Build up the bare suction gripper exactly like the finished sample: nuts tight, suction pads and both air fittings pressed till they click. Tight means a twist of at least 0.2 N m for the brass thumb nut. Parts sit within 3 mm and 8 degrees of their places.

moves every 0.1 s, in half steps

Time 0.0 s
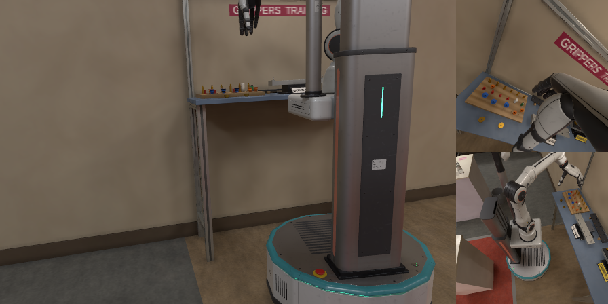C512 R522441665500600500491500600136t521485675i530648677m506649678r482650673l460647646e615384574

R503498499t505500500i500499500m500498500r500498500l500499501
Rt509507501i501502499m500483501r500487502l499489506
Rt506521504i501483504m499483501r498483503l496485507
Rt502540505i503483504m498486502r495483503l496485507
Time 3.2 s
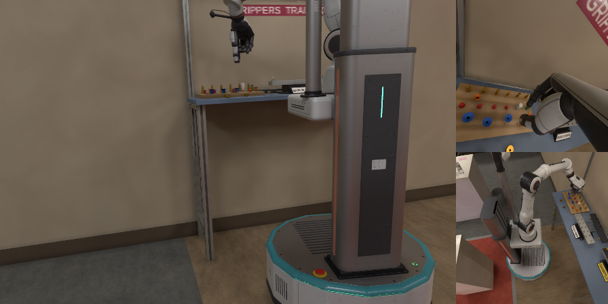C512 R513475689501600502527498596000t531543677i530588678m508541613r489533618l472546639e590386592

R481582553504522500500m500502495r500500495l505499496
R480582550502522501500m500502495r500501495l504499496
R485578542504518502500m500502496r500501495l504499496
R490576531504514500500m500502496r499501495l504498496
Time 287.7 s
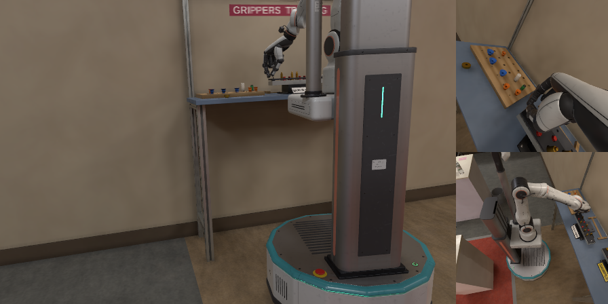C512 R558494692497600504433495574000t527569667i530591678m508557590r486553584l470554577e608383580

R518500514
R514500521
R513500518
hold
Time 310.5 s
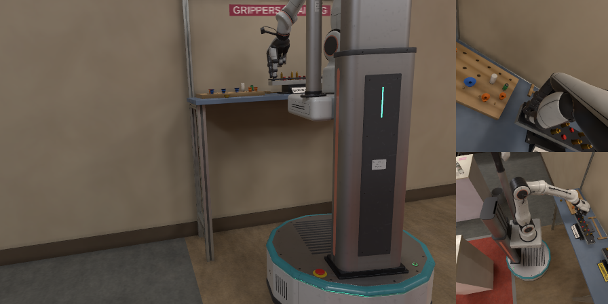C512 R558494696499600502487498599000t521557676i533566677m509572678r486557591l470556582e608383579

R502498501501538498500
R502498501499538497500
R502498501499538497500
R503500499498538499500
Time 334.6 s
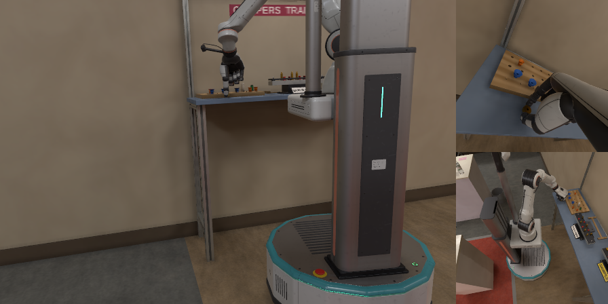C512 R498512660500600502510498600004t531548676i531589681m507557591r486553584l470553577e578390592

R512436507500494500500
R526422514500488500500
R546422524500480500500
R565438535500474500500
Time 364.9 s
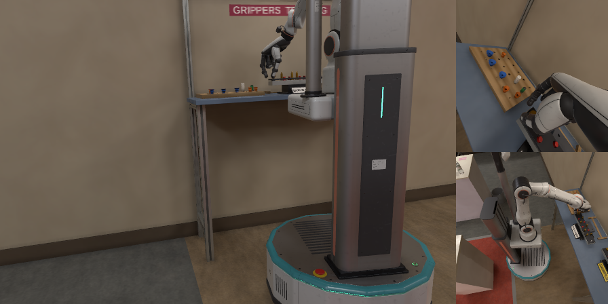C512 R555494693497600503433496574012t531541677i530593678m507557591r486553584l470553577e608383582

Rt500494500
Rt499499500
Rt499503500
hold
Rt500502500
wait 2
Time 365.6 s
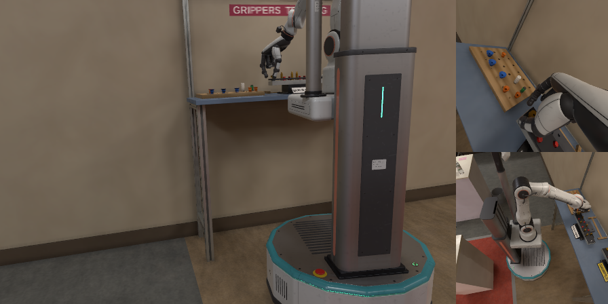C512 R555494693497600503433496574016t531538677i530593678m507557591r486553584l470553577e608383582

R515498490
R526500485
R527498496
R520500513
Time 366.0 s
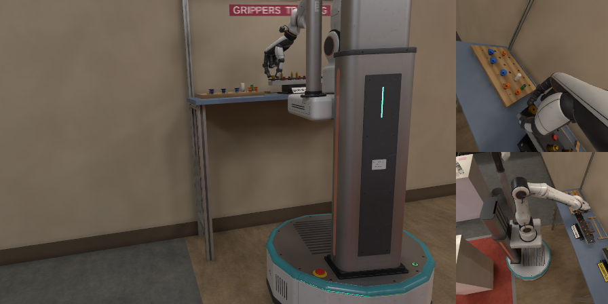C512 R559494692496600503433495574016t531538677i530594678m507557591r486553584l470553577e608383580

R521500525i500500501
R530500525i499498501
R535500514i499494500
R536500505i499490498
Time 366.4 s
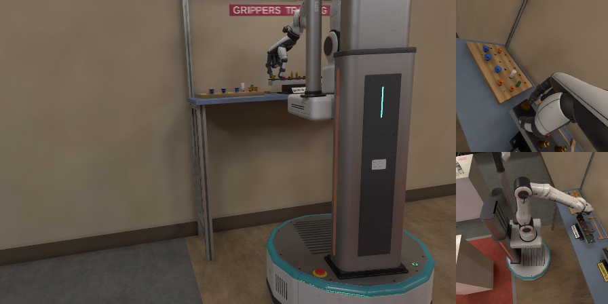C512 R564494697496600503433495574017t531538677i530597680m507557591r486553584l470553577e608383583

R514500516i499489497
R490498531i500492497
R473498533i500500499
R466500525t499506499i501505501
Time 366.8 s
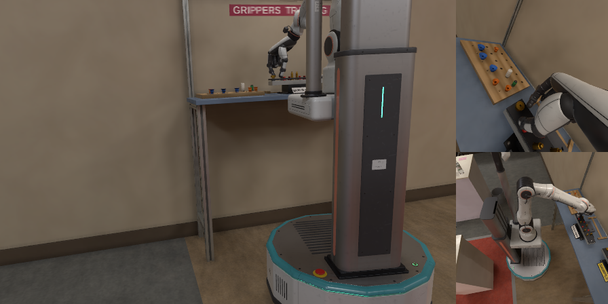C512 R563494702497600502433496574013t531537678i529586676m507557591r486553584l470553577e607384588

R473498504t500502500i501506502
R482498483t500501499i501505501
R483498473
R474498472t506502498i500501500
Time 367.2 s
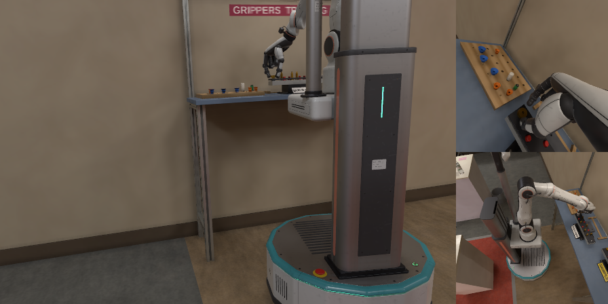C512 R559494700497600503433496574018t527536677i530593678m507557591r486553584l470553577e607384588

R466498482t508506498
R466498491t507511498
R487498482t504515498
R513498466t502512499
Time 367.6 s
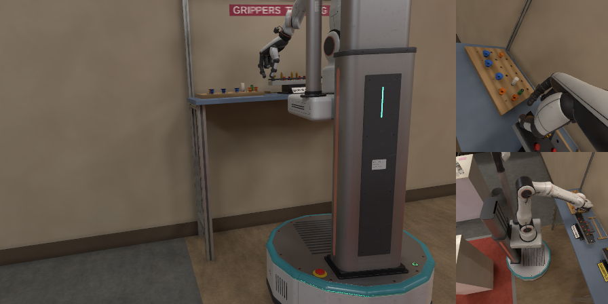C512 R553494697497600503433496574010t535544675i530593678m507557591r486553584l470553577e607384585

R529498463t498501501
R531500476t496493502
R524500497t496490502
R519500515
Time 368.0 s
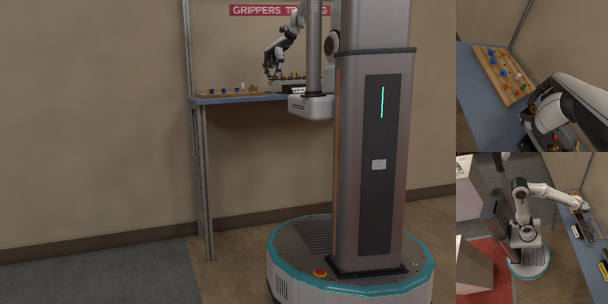C512 R559494692496600504433495574012t532542677i530593678m507557591r486553584l470553577e608383580

R521500525
R530500525t499499500i499499500
R537500515i498496499
R536500505i498492498
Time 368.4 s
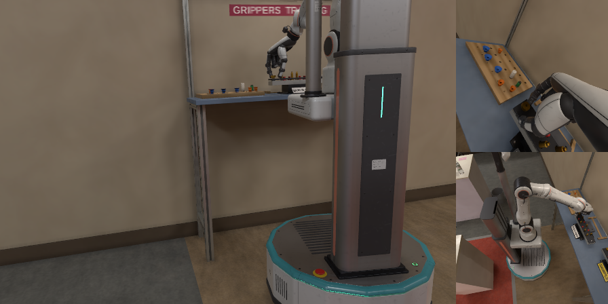C512 R564494697497600503433495574016t531539677i530596679m507557591r486553584l470553577e608383583

R514500516i498489497
R489498533i500489497
R473498533i501499500
R468496526t497511498i502506502
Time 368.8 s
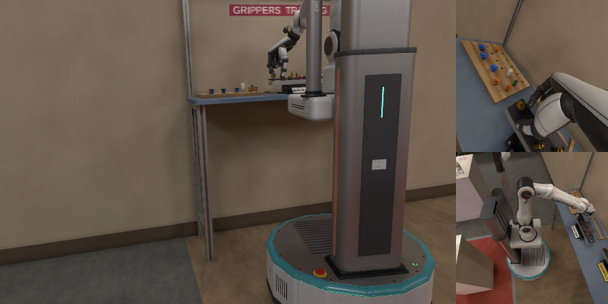C512 R563494701497600502433497574025t532525679i529585676m507557591r486553584l470553577e607384588

R473496508t495527495
R477496492t495541491i501505501
R476494485t496541491
R469494486t500538491i500501500
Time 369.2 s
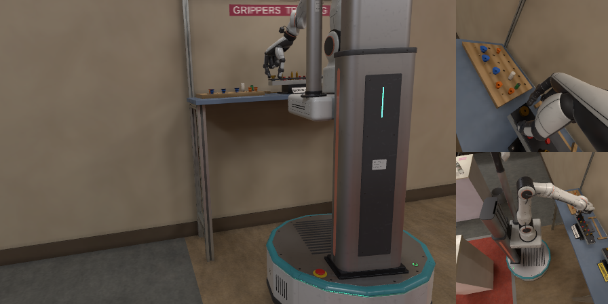C512 R559494699498600501433497574026t529528678i530593678m507557591r486553584l470553577e607384587

R463494496t503533492
R464494504t505529493
R482494491t506528493
R504496475
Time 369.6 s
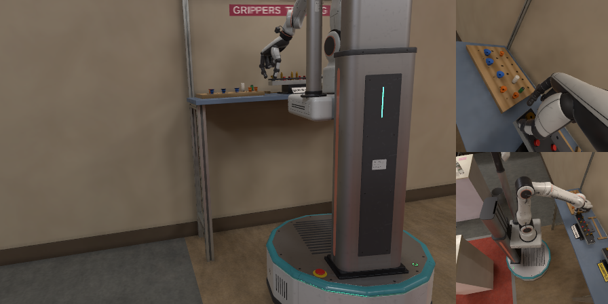C512 R555494696498600502433497574020t530534678i530593678m507557591r486553584l470553577e607384585

R518496471
R528500477t496509497
R525500495t492504498
R520500513t491503499
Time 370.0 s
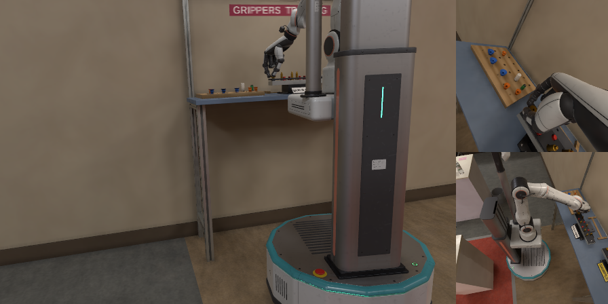C512 R559494692496600503433495574000t532561670i530593678m507557591r486553584l470553577e608383580

R521498525
R530500525t499501500i499499500
R539500521t501501500i498496500
R540502514t503502499i497490498
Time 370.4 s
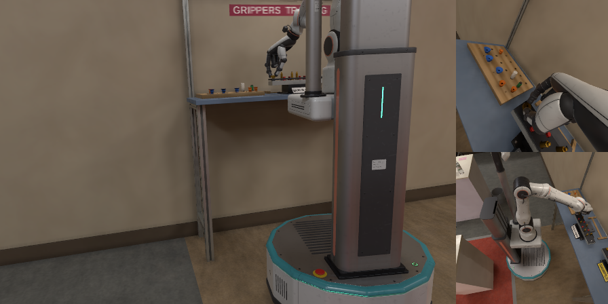C512 R563493696496600503432495574000t530561670i530599679m507557591r486553584l470553577e608383583

R516504520t504501500i498485497
R489500533t497501500i500486496
R473498533t493501500i501499500
R470496522t493501499i501507501
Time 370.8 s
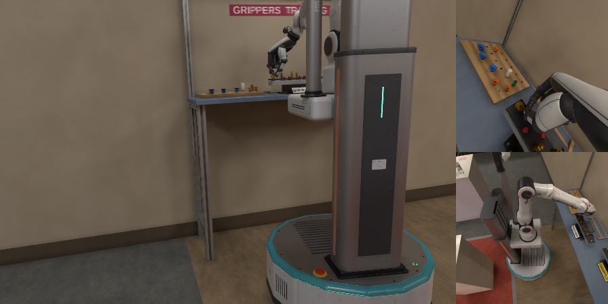C512 R563494702497600502433496574000t530563670i529583676m507557591r486553584l470553577e607384589

R475496500i501510502
R482498483
R483498473
R476498473t505498501
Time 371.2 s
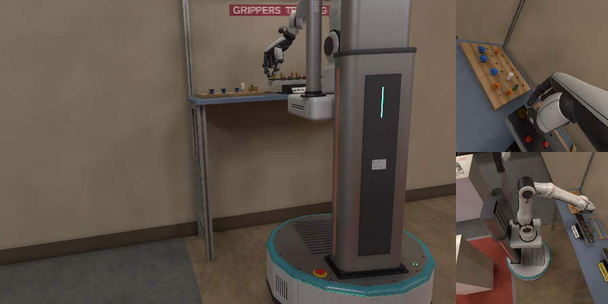C512 R558494701497600504433496574000t521565668i530593678m507557591r486553584l470553577e607384588

R467498480t506498502
R464498483t508498502
R479502466t509499501
R509504457t506497501
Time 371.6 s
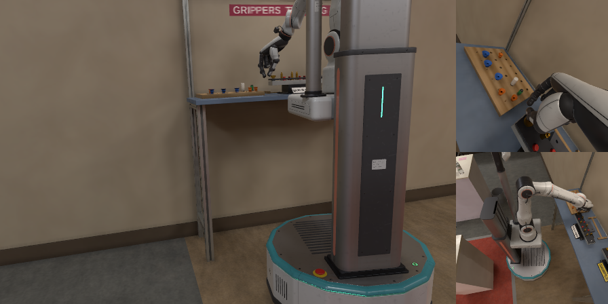C512 R553494697497600503433496574000t525566668i530593678m507557591r486553584l470553577e607384585

R530502461t505496501
R534502475t504494502
R527500496t504498501
R519500515t499500500
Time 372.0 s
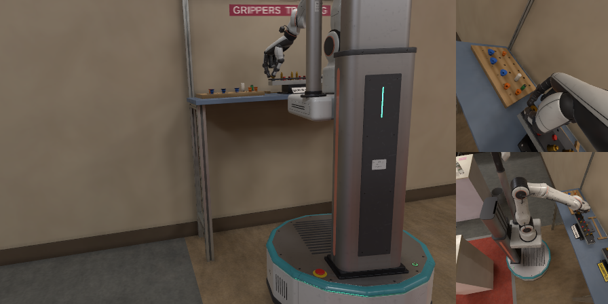C512 R558494692496600504433495574000t530562669i530593678m507557591r486553584l470553577e608383580

R516498522t497501500
R515498519i500499501
R513500514t498501500i500497501
R510500510t500502499i499494500
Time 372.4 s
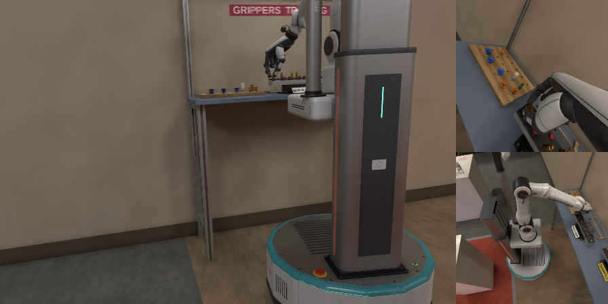C512 R560494694496600502432496574000t533559671i530596679m507557591r486553584l470553577e608383582

R507502508t503503499i499492498
Rt502503499i498491497
Rt501502500i499494499
Rt499501500i500499500
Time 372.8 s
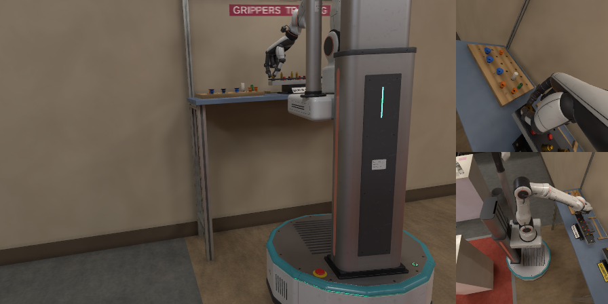C512 R560494695496600503433496574000t538558671i530595679m507557591r486553584l470553577e608383583

Rt497500500i501501501l500500501
Rt496499500i500502500m500501501l500500501
Rt496498500i500503500l501500500
Rt497497500m500502501l501500500
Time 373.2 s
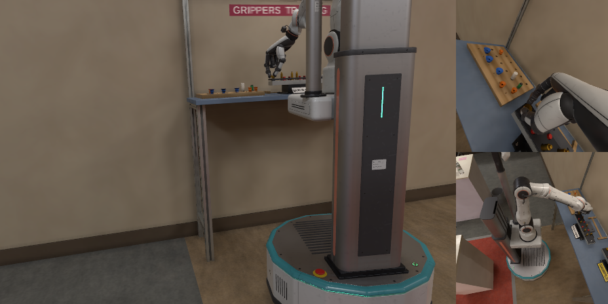C512 R561494695496600503433495574000t538557671i530598680m507557592r486553584l469553577e608383583

Rt493487503i501505499m500496523r500500502l501500502
Rt488479504i502508499m500512557r500501505
Rt485470505i502512499m500536571l500502506
Rt491473502i502514499m501546552r500503506l501501505
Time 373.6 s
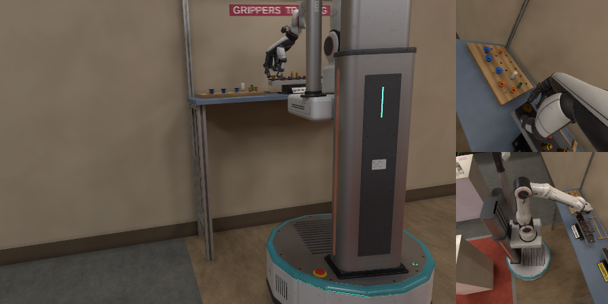C512 R561494696497600503433496574029t526536675i532606679m507567646r486554588l470554580e608383583

R498498499500496500500t495502502i502490500m502529532r500503506l501502505
R491498500498492499500i501488500m501507514
R486496501497488496500t499516501m501499508l500501501
R485496503497486496500i500493499m500498501
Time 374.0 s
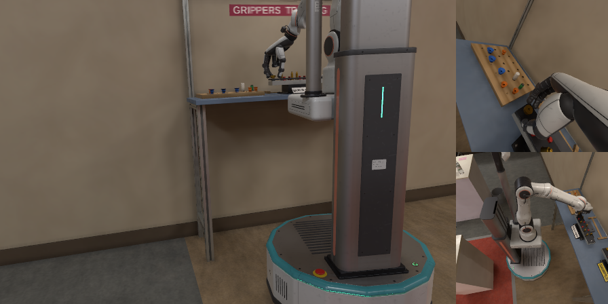C512 R559494696498600502429497570039t521537677i533599678m509595678r486557593l470556585e607384585

R488496501498488499500t500504500i500494500m500497500
R496498500i500494500
Rt500502499i500499500m500498500
Ri500498500m500499500
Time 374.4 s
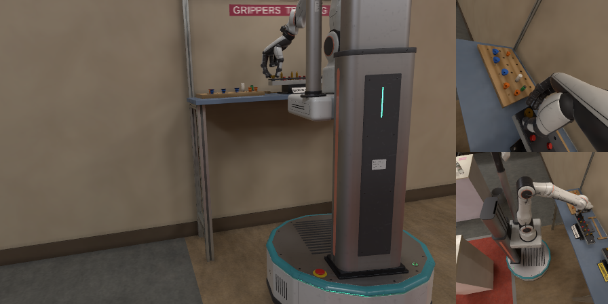C512 R557494696499600501425498566030t521541677i533593678m509592678r486557594l470556585e607384587

hold
hold
R501502498
hold
R501504498
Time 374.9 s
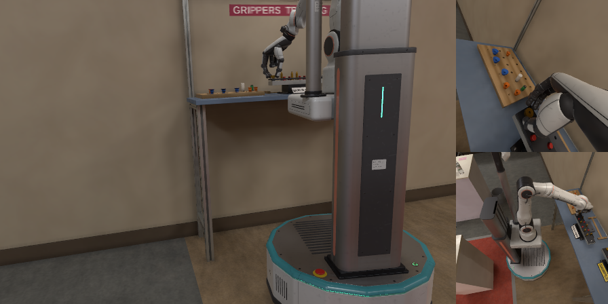C512 R557494696498600501425498566029t521542676i533592678m509592678r486557594l470556585e607384587

R500504500
R500504500t500500501
R501498498
hold
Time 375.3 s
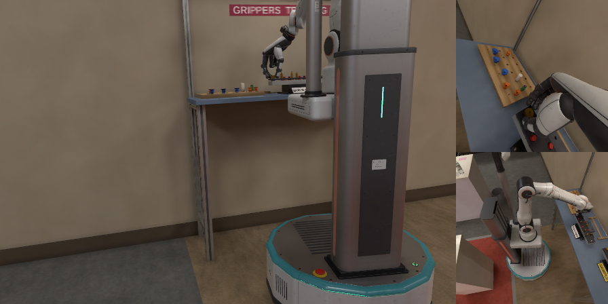C512 R557494696499600501425499566029t521541677i533592678m509592678r486557594l470556585e607384587

hold
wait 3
R504498497t500506500i500495500m500495500
R505498496t500507500i500494500
R504498497i500494500m500495500
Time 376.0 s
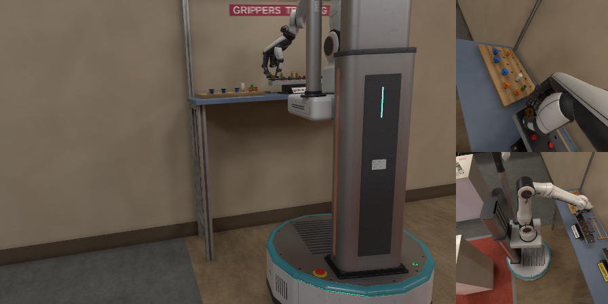C512 R558494696498600501425498566022t521544677i533588678m509588678r486557594l470556585e607384587

Rt500501499i500494500m500495500
Ri500494500m500495500
R500498500500502500500t500500499i500498499m500495500
R503498499500516500500t501511497i499496498m500497498
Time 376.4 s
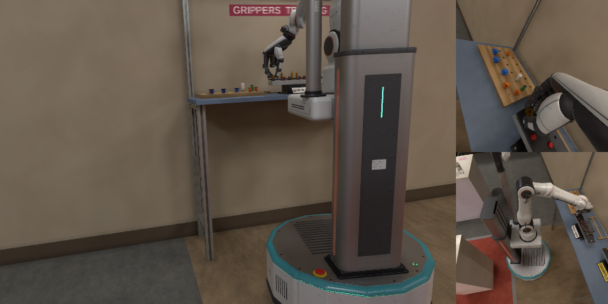C512 R558494696498600501426498567019t521544677i534583679m509584679r486557594l470556585e607384587

R503500499500530500500t502526492i498490496m500492495r500501497l501500497
R503500499500536500500t504539486i497482494m499485492r500500496
R501498498501538498500t505541484i497480493m499483492r500500496l501501496
R500498500501536498500r500500496l501501496
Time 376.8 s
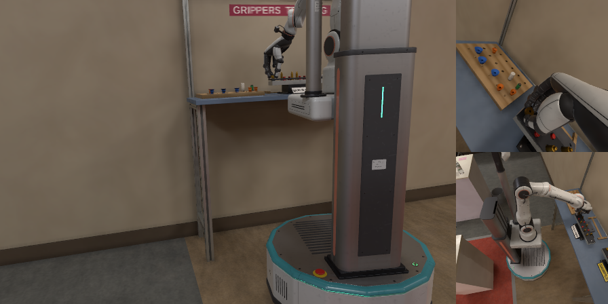C512 R558494695499600500445499583014t521548676i535583678m509583677r486557590l470556581e608383582

R500498500501532498500t505539484r500500496
R500498500501530498500r500500496l500501497
R500498500501528498500m498482491r499501496l500501497
R500498500501528498500
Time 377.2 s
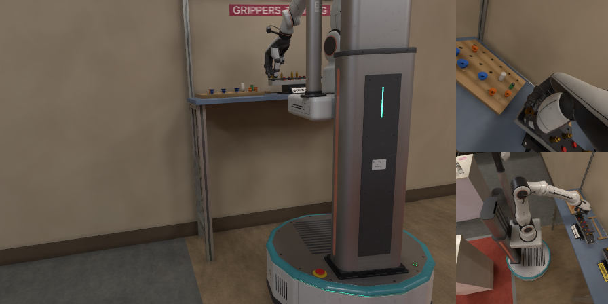C512 R558494695499600501466499594014t520548676i535582678m509584678r486557585l470557577e608383580

R502498501501530498500t507539483r500501496l500501497
R502498501500532500500
R502498501500534500500t508539484i495481492m500485492r500501497l500501497
R499498502501536498500
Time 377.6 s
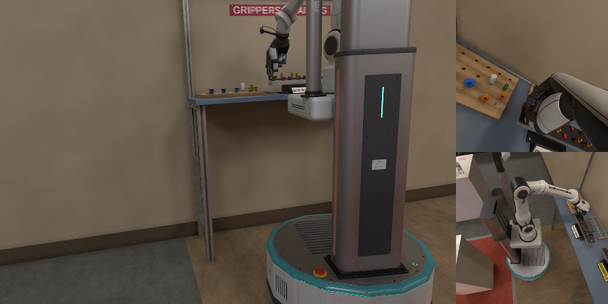C512 R558494695498600501489499599012t519549676i536582678m507582677r486558582l469559574e608383579

R501498503501538498500t509538484r499502498l500501498
R501498503499538497500
R501498503499538497500
R501498503499538497500
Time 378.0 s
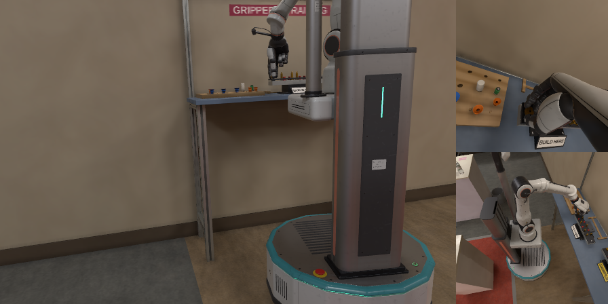C512 R558494695499600501518499598012t520548676i536582678m507581676r486560580l469560572e606383582

R501496503501528498500
hold
Rt509539484i494480492m501486494r500501499
R503496504498500499500
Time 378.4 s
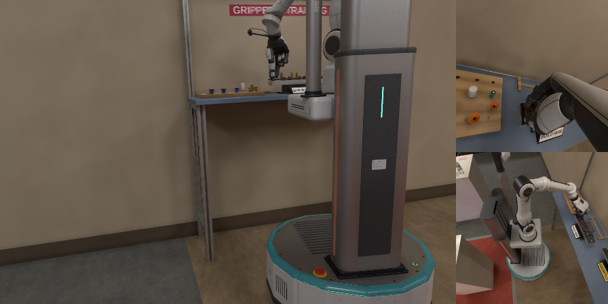C512 R558494695500600502530498595012t520548676i535582678m508581676r486560580l469560572e605384584

hold
R501498503
R503500499
hold
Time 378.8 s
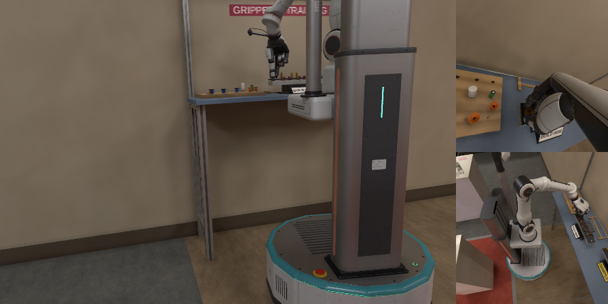C512 R558494695500600501530499595013t521548676i534583678m509582677r486561579l469560572e605384584

R502498501
Ri495478490
hold
hold
R503498499
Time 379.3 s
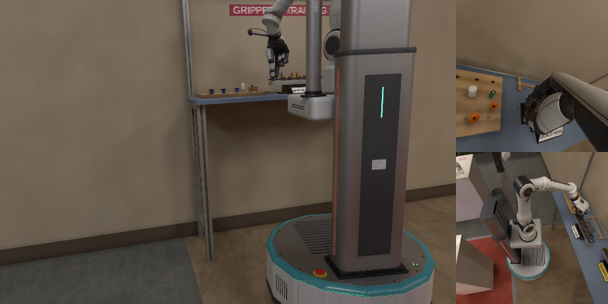C512 R558494695500600501530499595013t521548676i534583678m509581677r486561579l469560572e605384585

hold
hold
Rt505526491i496485495m500491496
Rt501506498i499496499m500498499
Rt500499500i500501500m500501500
